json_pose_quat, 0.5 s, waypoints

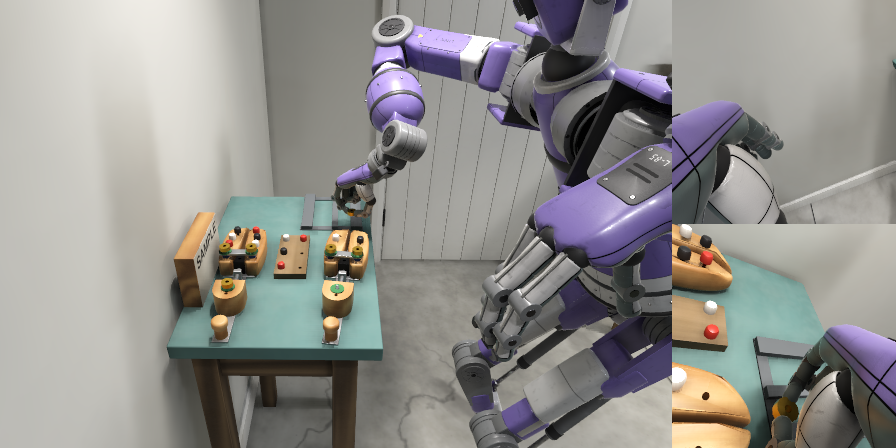R 410 -183 50, 0 0 -100, 82 -57 0, 5, tips 18 32 106, 18 61 108, 7 43 65, -10 42 57. L 269 441 332, -1 0 -100, -98 -18 1, 96, tips 15 12 123, 21 -106 124, 4 -106 125, -13 -107 122. Base. Camera 438 709 573, 1 -85 -52, -100 -1 0
{"right": {"position": [0.410, -0.183, 0.050], "rotation": [0.001, 0.887, 0.462, -0.002], "gripper": 0.005, "thumb": [0.018, 0.032, 0.106], "index": [0.018, 0.061, 0.108], "middle": [0.007, 0.043, 0.065], "ring": [-0.010, 0.042, 0.057]}, "left": {"position": [0.269, 0.441, 0.332], "rotation": [0.001, 0.767, -0.642, -0.002], "gripper": 0.096, "thumb": [0.015, 0.012, 0.123], "index": [0.021, -0.106, 0.124], "middle": [0.004, -0.106, 0.125], "ring": [-0.013, -0.107, 0.122]}, "base": [0.000, 0.000, 0.000]}

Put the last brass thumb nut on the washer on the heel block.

{"right": {"position": [0.429, -0.073, 0.070], "rotation": [0.002, 0.691, 0.723, -0.001], "gripper": 0.000, "thumb": [0.018, 0.035, 0.104], "index": [0.019, 0.054, 0.105], "middle": [0.007, 0.044, 0.063], "ring": [-0.010, 0.043, 0.056]}, "left": {"rotation": [0.002, 0.766, -0.643, -0.001]}}
